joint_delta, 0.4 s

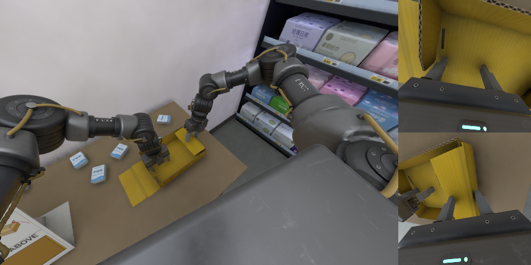R joints 87 34 -113 98 -51 8 -40, 499 -179 69, -8 33 -94, 22 -91 -34, 47. L joints 88 -5 -126 88 -55 -1 16, 459 12 15, 1 0 -100, 22 -98 0, 76. Torso joints 799. Base. Camera 112 -32 666, 54 -26 -80, -44 -90 0

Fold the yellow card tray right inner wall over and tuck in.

R503484493498486480511499 L486496492483507499491501 T499 B500500500
